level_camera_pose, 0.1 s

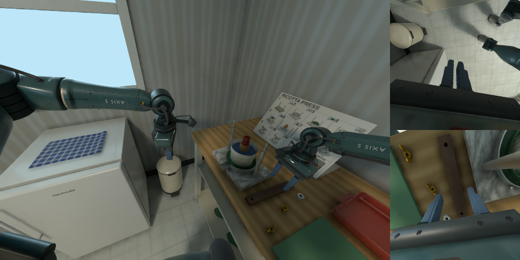R 332 449 307, -20 98 -6, -32 -1 95, 52. L -93 349 345, 0 100 1, -1 1 -100, 8. Base. Head 10 34. Camera 1392, 0 57 83, 100 0 0
R583612327480598494468499595052 L477587336500600501499501400008 B500500500 E500500

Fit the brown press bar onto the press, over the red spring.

R581620326480598494467499595052 L477587336500600501499501400009
